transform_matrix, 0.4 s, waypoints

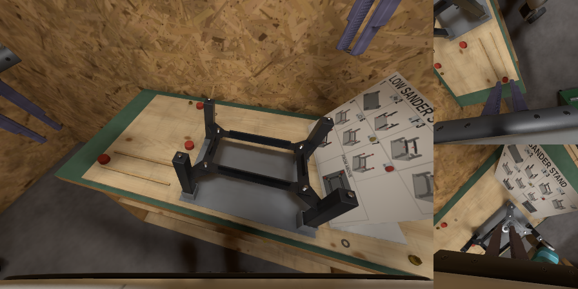R 477 -251 399, 0 -1 -100, -91 -41 1, 19. L 367 339 285, 23 7 -97, -86 47 -17, 22. Base. Head 0 50. Camera 147 0 504, 64 0 -77, 0 -100 0
right matrix: 0.406 -0.914 -0.005 0.477 -0.914 -0.406 -0.015 -0.251 0.012 0.010 -1.000 0.399; gripper: 0.019
left matrix: -0.448 -0.864 0.229 0.367 -0.879 0.473 0.068 0.339 -0.167 -0.171 -0.971 0.285; gripper: 0.022
base: 0.000 0.000 0.000
head: 0.001 0.873

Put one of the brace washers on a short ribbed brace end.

right matrix: 0.678 -0.735 0.002 0.492 -0.735 -0.678 -0.001 -0.093 0.002 0.000 -1.000 0.356; gripper: 0.014
left matrix: -0.448 -0.864 0.230 0.367 -0.879 0.473 0.067 0.339 -0.166 -0.172 -0.971 0.285
